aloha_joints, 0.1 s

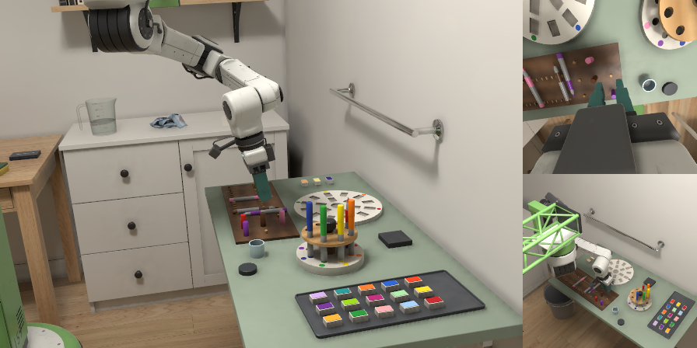R joints -64 76 118 132 -50 -77 -77, 616 -14 875, 19 -1 -98, 0 -100 1, 23. Torso joints 488. Base. Camera 402 -1222 1334, 16 93 -32, 98 -19 -5
[-1.111, 1.325, 2.055, 2.305, -0.868, -1.339, -1.337, 0.25, 0.488, 0.000, 0.000, 0.000]

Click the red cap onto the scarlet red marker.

[-1.212, 1.316, 2.129, 2.260, -0.949, -1.313, -1.320, 0.25, 0.488, 0.000, 0.000, 0.000]
